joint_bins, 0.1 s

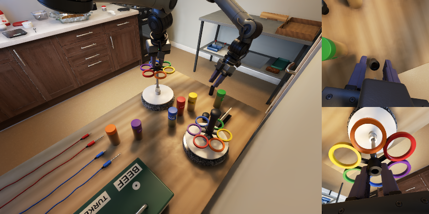R joints 79 10 -103 108 -69 -1 36, 269 48 226, -27 15 -95, -48 -88 0, 26. L joints 54 40 -78 58 -73 8 -18, 463 295 87, -21 -36 -91, -87 50 0, 36. Torso joints 728. Base. Camera 738 -401 579, -50 50 -70, 71 70 -1

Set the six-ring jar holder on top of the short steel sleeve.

126 128 126 126 129 126 126 0 128 128 128 128 128 128 128 97 128 128 128 128
